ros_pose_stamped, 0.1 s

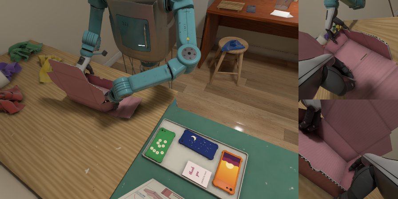R 454 -131 50, 5 -9 -99, 100 -6 6, 55, tips 15 -1 124, 14 94 125, 6 43 74. L 522 96 16, 2 -3 -100, 0 100 -3, 8, tips 15 -39 122, 21 -58 124, 4 -66 125. Base. Camera 879 545 664, -56 -36 -75, -48 87 -6
right_pose: {position: {x: 0.4539, y: -0.1315, z: 0.0501}, orientation: {x: 0.727, y: 0.685, z: -0.011, w: 0.051}}
right_gripper: {position: 0.0546}
right_thumb: {thumb_x: 0.0155, thumb_y: -0.0010, thumb_z: 0.1244}
right_index: {index_x: 0.0137, index_y: 0.0942, index_z: 0.1249}
right_middle: {middle_x: 0.0055, middle_y: 0.0431, middle_z: 0.0742}
left_pose: {position: {x: 0.5223, y: 0.0964, z: 0.0160}, orientation: {x: -0.003, y: 1.000, z: -0.013, w: 0.009}}
left_gripper: {position: 0.0083}
left_thumb: {thumb_x: 0.0149, thumb_y: -0.0388, thumb_z: 0.1221}
left_index: {index_x: 0.0207, index_y: -0.0579, index_z: 0.1239}
left_middle: {middle_x: 0.0042, middle_y: -0.0661, middle_z: 0.1247}
base: {forward: 0.0000, left: 0.0000, turn_left: 0.000}

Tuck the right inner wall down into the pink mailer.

right_pose: {position: {x: 0.4541, y: -0.1392, z: 0.0349}, orientation: {x: 0.734, y: 0.677, z: -0.029, w: 0.031}}
right_gripper: {position: 0.0555}
right_thumb: {thumb_x: 0.0155, thumb_y: -0.0008, thumb_z: 0.1244}
right_index: {index_x: 0.0127, index_y: 0.0961, index_z: 0.1244}
right_middle: {middle_x: 0.0065, middle_y: 0.0442, middle_z: 0.0748}
left_pose: {position: {x: 0.5210, y: 0.1037, z: -0.0058}, orientation: {x: -0.003, y: 1.000, z: 0.002, w: 0.001}}
left_gripper: {position: 0.0150}
left_thumb: {thumb_x: 0.0149, thumb_y: -0.0320, thumb_z: 0.1241}
left_index: {index_x: 0.0208, index_y: -0.0617, index_z: 0.1250}
left_middle: {middle_x: 0.0042, middle_y: -0.0626, middle_z: 0.1247}
base: {forward: 0.0000, left: -0.0001, turn_left: 0.000}
